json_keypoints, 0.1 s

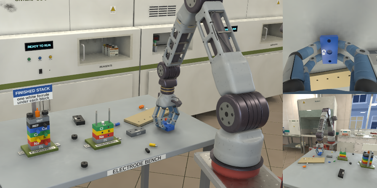R 384 -463 24, 0 0 -100, 92 39 0, 34, tips 18 -26 146, 18 24 147, -18 24 146, -18 -26 146. Base. Camera 900 1036 699, -24 -91 -32, -97 25 3
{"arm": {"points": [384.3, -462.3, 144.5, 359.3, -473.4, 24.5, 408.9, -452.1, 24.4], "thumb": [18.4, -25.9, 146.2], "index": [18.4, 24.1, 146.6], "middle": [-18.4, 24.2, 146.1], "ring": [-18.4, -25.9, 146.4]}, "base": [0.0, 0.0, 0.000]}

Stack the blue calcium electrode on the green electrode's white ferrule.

{"arm": {"points": [397.2, -458.5, 175.2, 378.8, -466.2, 55.3, 415.1, -451.4, 55.2], "thumb": [18.4, -7.7, 140.1], "index": [18.4, -1.8, 136.6], "middle": [-18.4, -0.9, 136.8], "ring": [-18.4, 0.5, 136.8]}, "base": [0.1, 0.0, 0.000]}
